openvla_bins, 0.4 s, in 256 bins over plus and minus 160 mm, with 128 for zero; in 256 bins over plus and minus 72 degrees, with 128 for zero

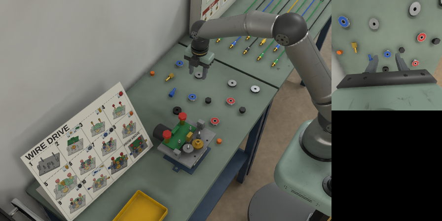R 133 -153 1574, 1 63 77, 85 40 -35, 49. Base. Camera 1249, -1 -63 -78

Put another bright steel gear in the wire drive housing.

140 99 202 128 131 132 114 128 128 128
